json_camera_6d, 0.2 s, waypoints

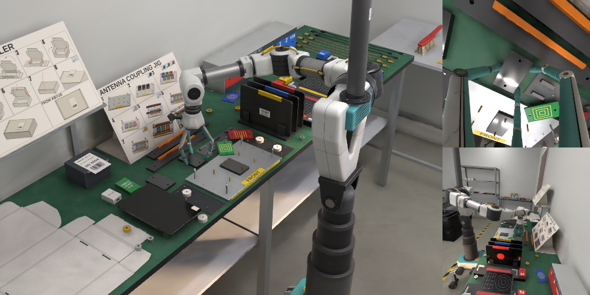R -103 38 2429, 0 84 55, 62 -43 66, 67, tips 0 -44 199, 31 22 199, -31 22 199. Base. Camera 1368, 0 -84 -55
{"arm": {"position": [-0.103, 0.038, 2.429], "rotation": [-0.788, -0.335, 0.516, 0.615, -0.431, 0.661], "gripper": 0.067, "thumb": [0.000, -0.044, 0.199], "index": [0.031, 0.022, 0.199], "middle": [-0.031, 0.022, 0.199]}, "base": [0.000, 0.000, 0.000]}

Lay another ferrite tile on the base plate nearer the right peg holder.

{"arm": {"position": [-0.101, 0.028, 2.422], "rotation": [-0.788, -0.335, 0.516, 0.615, -0.431, 0.660], "gripper": 0.052, "thumb": [0.000, -0.030, 0.197], "index": [0.023, 0.013, 0.197], "middle": [-0.022, 0.013, 0.197]}, "base": [0.000, 0.000, 0.000]}
